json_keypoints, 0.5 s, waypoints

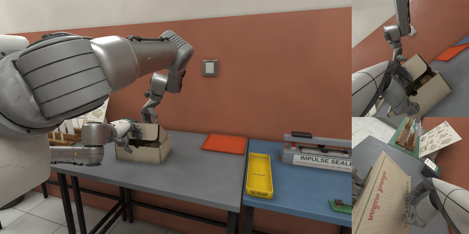R 743 -30 923, -9 -25 -96, 34 90 -27, 30, tips 15 27 134, 25 73 135, 6 74 136, -11 75 131. L 574 -31 906, 54 -1 -84, -84 3 -54, 59, tips 12 -13 134, 25 -89 135, 6 -88 135, -11 -89 131. Base. Camera -153 -503 1265, 90 35 -28, 35 -94 -2
{"right": {"points": [753.5, 0.2, 1038.3, 734.3, -53.0, 929.5, 751.2, -7.7, 915.9], "thumb": [14.7, 27.2, 134.4], "index": [25.0, 73.3, 135.2], "middle": [5.9, 74.0, 135.6], "ring": [-11.1, 74.5, 131.0]}, "left": {"points": [509.0, -29.2, 1006.7, 541.0, -29.6, 884.4, 607.5, -32.3, 927.6], "thumb": [12.4, -12.9, 134.0], "index": [24.8, -88.7, 135.1], "middle": [6.3, -88.1, 134.6], "ring": [-11.4, -89.3, 131.3]}, "base": [0.0, 0.0, 0.000]}

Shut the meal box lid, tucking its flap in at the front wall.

{"right": {"points": [704.3, -4.3, 1066.4, 684.6, -58.2, 958.0, 701.4, -12.3, 944.0], "thumb": [14.5, 27.0, 134.2], "index": [26.1, 74.1, 135.4], "middle": [5.9, 73.4, 134.8]}, "left": {"points": [504.1, -28.8, 985.9, 542.1, -29.8, 865.2, 607.2, -32.2, 912.6], "thumb": [12.7, -12.9, 134.0], "index": [24.8, -88.2, 134.9], "middle": [6.2, -90.9, 135.3], "ring": [-11.5, -89.5, 131.4]}}
